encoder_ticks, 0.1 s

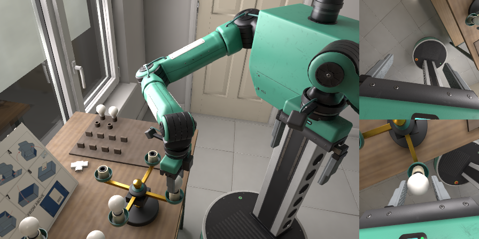R joints 65 17 -74 98 -113 100 132, 541 0 194, 0 1 -100, -84 -54 0, 54. L joints 101 60 -76 129 -70 105 -107, 411 254 443, 0 0 -100, 0 -100 0, 110. Torso joints 765. Base. Camera 850 454 840, -45 -66 -60, -84 54 4
2783,2244,1210,3158,761,3187,3550,54,3201,2731,1186,3519,1252,3239,826,110,765,0,0,2048

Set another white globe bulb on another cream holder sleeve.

2821,2248,1203,3167,801,3193,3559,54,3200,2731,1185,3520,1251,3238,826,110,766,0,0,2048
